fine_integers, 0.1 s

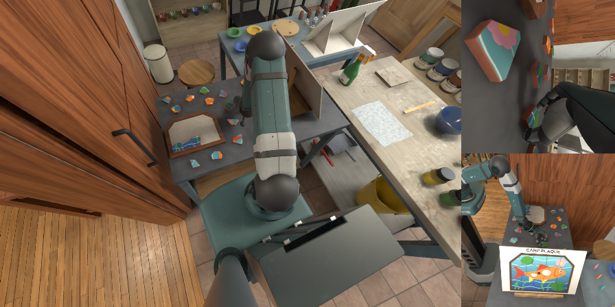R 606 -207 15, 27 -63 -73, 92 40 0, 27, tips 15 17 124, 15 74 126, 7 44 74. Base. Camera -3 149 817, 40 -17 -90, -40 -92 0
60561,-20669,1492,13535,20593,-5331,2703,1518,1666,12446,1519,7379,12576,663,4359,7394,0,0,0

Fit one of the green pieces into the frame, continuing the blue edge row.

60563,-20677,1499,13696,20640,-5295,2375,1518,1966,12346,1519,6979,12476,663,4359,7294,4,-1,1
